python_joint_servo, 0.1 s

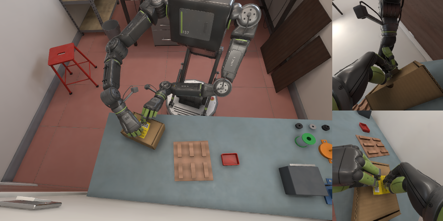R joints 71 27 -67 62 93 -57 -34, 627 -96 88, 2 11 -99, 52 85 10, 0, tips 15 41 124, 21 51 126, 4 51 125, -13 51 121, -27 53 109. L joints 49 2 -86 79 -49 -76 98, 580 -93 92, 86 -4 -50, -50 2 -86, 0, tips 15 -39 124, 24 -50 125, 6 -49 125, -10 -43 56, -22 -42 51. Torso joints 373. Base. Camera 806 186 813, -40 -25 -88, -39 92 -8
right.servo_j([1.234, 0.468, -1.170, 1.073, 1.615, -0.999, -0.586])
right.gripper.move(0.000)
right.move_thumb(0.015, 0.041, 0.124)
right.move_index(0.021, 0.051, 0.126)
right.move_middle(0.004, 0.051, 0.125)
right.move_ring(-0.013, 0.051, 0.121)
right.move_little(-0.027, 0.053, 0.109)
left.servo_j([0.856, 0.042, -1.504, 1.387, -0.857, -1.329, 1.710])
left.gripper.move(0.000)
left.move_thumb(0.015, -0.039, 0.124)
left.move_index(0.024, -0.050, 0.125)
left.move_middle(0.006, -0.049, 0.125)
left.move_ring(-0.010, -0.043, 0.056)
left.move_little(-0.022, -0.042, 0.051)
torso.move(0.373)
base.move(0.000, 0.000, 0.000)

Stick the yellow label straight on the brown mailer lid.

right.servo_j([1.222, 0.461, -1.170, 1.060, 1.614, -0.988, -0.601])
right.move_thumb(0.016, 0.045, 0.123)
right.move_index(0.021, 0.048, 0.125)
right.move_middle(0.004, 0.050, 0.124)
left.servo_j([0.856, 0.042, -1.504, 1.386, -0.857, -1.328, 1.710])
left.move_thumb(0.015, -0.048, 0.121)
left.move_index(0.022, -0.046, 0.123)
left.move_middle(0.005, -0.043, 0.121)
left.move_little(-0.021, -0.042, 0.051)
